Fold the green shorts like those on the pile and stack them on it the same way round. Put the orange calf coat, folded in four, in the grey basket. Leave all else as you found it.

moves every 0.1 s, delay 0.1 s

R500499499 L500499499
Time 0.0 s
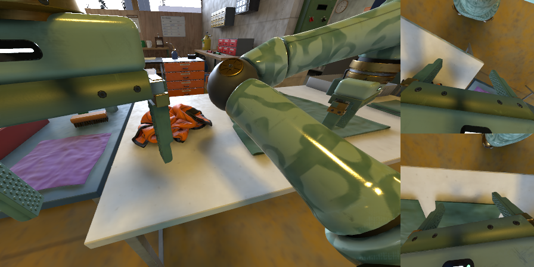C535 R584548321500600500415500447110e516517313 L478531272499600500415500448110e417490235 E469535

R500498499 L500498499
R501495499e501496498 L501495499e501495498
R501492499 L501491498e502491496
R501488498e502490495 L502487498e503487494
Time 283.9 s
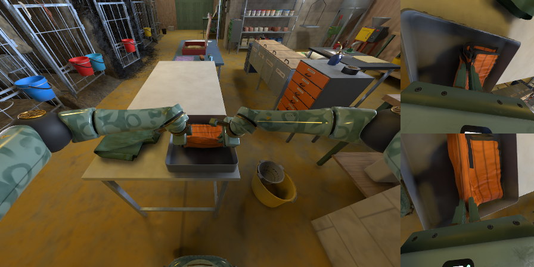C545 R523615353474588541499458591008e598546298 L484615353505591542499458591008e416551301 E500545

R500512491498500500500 L499513491
R500512491497500500500 L499512491498500500500
R500513491497501499500 L500513491497500500500
R500513492497501499500 L500513492497500500500
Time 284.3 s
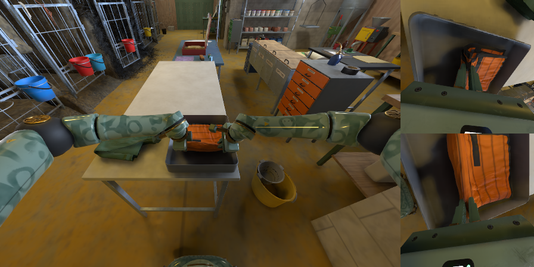C545 R523620351475589538499460592008e598547298 L484620350505592540499460592008e416553301 E500545

R500513492497500500500 L500513493497500500500
R500512492497500500500 L499513492497500500500
R500513492497500500500 L500513492497500500500
R499513493 L500513493497500500500
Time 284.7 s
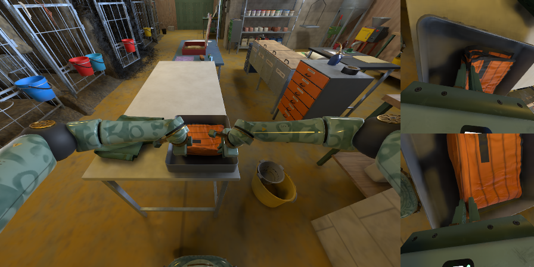C545 R523625347475590535500464593008e597550298 L484625347506593536499464593008e416557300 E500545

R500513493498500499500 L500513493e502504500
R500511494497500499500 L500511494498500500500
R500507496 L500507496
R500503498
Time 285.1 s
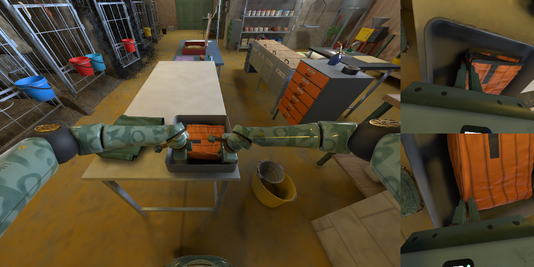C545 R523631345476592532499467594008e596553298 L484631344506594533499467594008e416559300 E500545

L499501499499500500500
hold
hold
L500499500
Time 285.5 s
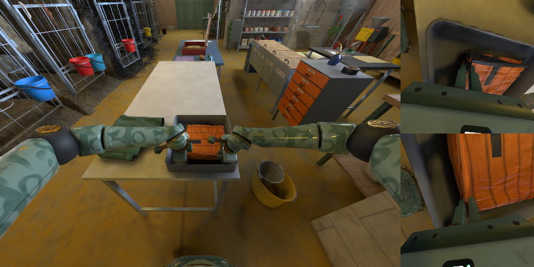C545 R523632344476592531499468595008e596553298 L484632344506595532499468595008e416559300 E500545

hold
R500500499500500500511 L500499500500500500511
hold
hold
hold
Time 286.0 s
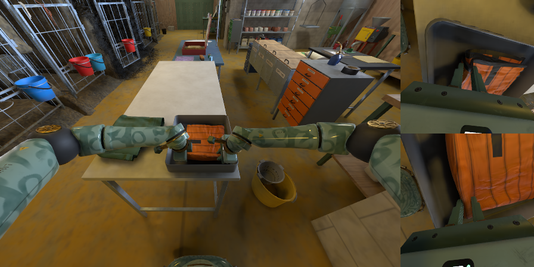C545 R523632344476592531499468595019e596553298 L484632344506595532499468595019e416559300 E500545

hold
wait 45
R500500500500500500511 L500500499500500500511
hold
hold
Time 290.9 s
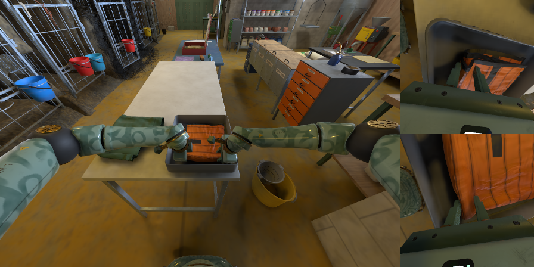C545 R523632344476592531499468595030e596553298 L484632344506595532499468595030e416559300 E500545

hold
R500497498 L500497498
R500493495 L500493495
R501487492 L500487492500500500503
R501481490 L501481490
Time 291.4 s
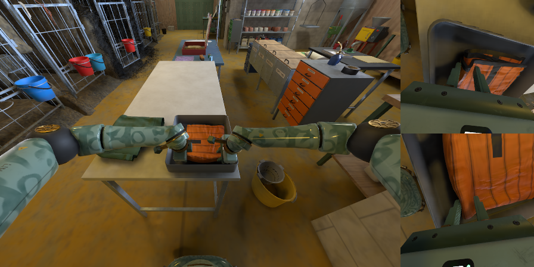C545 R523631344476592531499468595030e597553298 L484631343506595532499468595030e416559300 E500545

R500478490500500500508 L501478490500500500506
R501477490 L500476490
R501476491500500500506 L499476491500500500506
R501475493 L499476492
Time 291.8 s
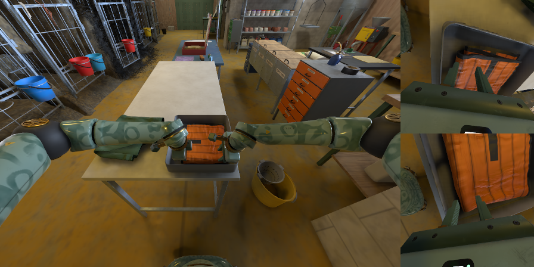C545 R523621339476592531499468595045e601546297 L484621339506595532499468595045e413552300 E500545

R502475494500500500505 L498476494500500500505
R503475496 L498475495
R504476497500500500513 L497475497500500500513
R505476499 L495475498
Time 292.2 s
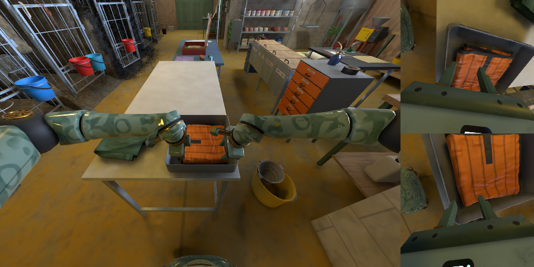C545 R524611337476592532499467594062e604541296 L483611336506594532499468595062e410547300 E500545

R507476500500500500511 L492476499500500500511
R509477500 L490477499e491483497
R511478499499500500509 L487478499499500500510
R512479500 L486478499
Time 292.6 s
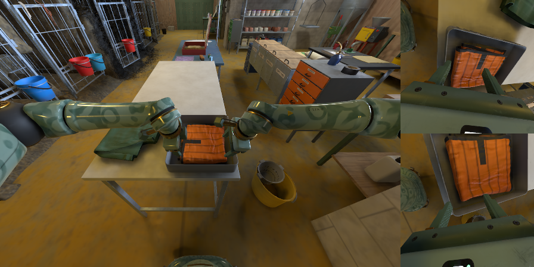C545 R527602337476592532499467594073e606537294 L480602336506594533499467595073e408542299 E500545

R512480500500501500509e509485492 L485479499500500500508
R513480500e508487492 L485480499
R513480500500500500507e511489490 L485480499500500501508
R514480500 L485480499
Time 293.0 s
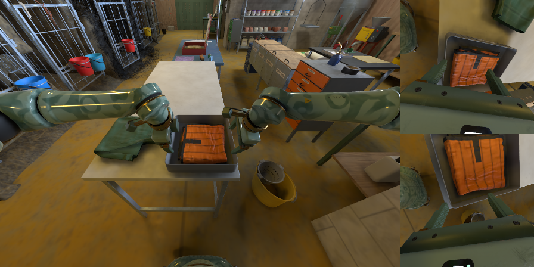C545 R532594337476592532500467595091e611531290 L474594336506594532499468595091e402536296 E500545

R514480500500500500508 L485480500500500500507
R514480500 L484480499
R512483500500500499503 L485482499500500500504
R509486500 L489486499
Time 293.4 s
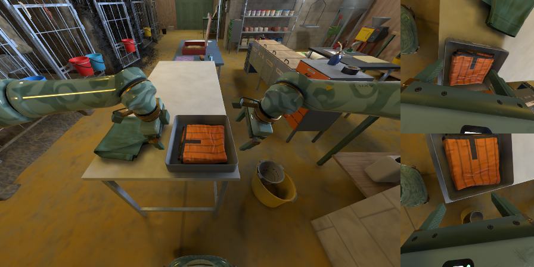C545 R538586337476592531500467595106e615528286 L467585336506594532499468595106e397532292 E500545

R506491500 L493491500
hold
L499499499
hold
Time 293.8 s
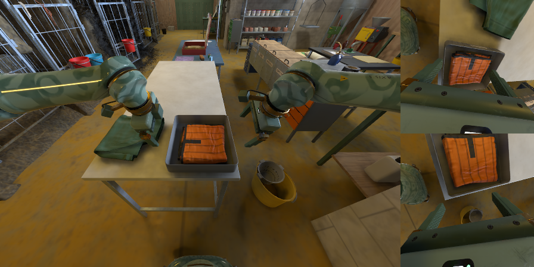C545 R540582337476592531499468595109e616526284 L464581336506595532499468595110e394530290 E500545

hold
hold
hold
hold
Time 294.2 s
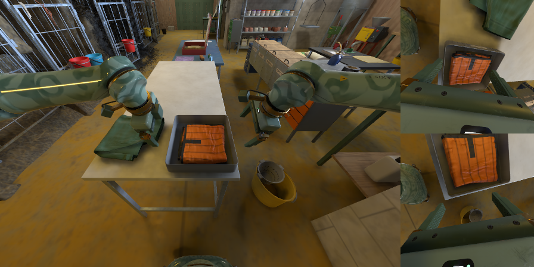C545 R540582337476592531499468595109e616526284 L464582336505595532499468595110e394530290 E500545

hold
hold
hold
hold
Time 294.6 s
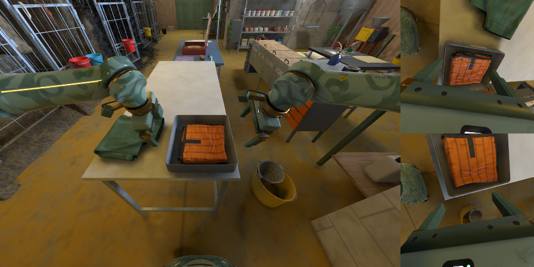C545 R540582337476592531499468595109e616526284 L464582336505595532499468595110e394530290 E500545

done
